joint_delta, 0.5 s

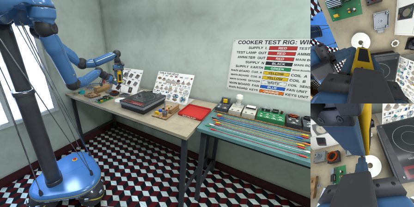R joints -36 11 90 -22 -57 29, 586 68 197, 73 15 -66, 20 -98 1, 0. L joints -15 39 70 1 -109 99, 626 69 253, -2 -2 -100, 99 -11 -2, 46. Torso joints 789. Base. Camera -65 -1375 612, 57 73 -38, 78 -63 -2

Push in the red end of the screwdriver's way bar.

R504504495501503497500 L500501498501494498487 B500500500
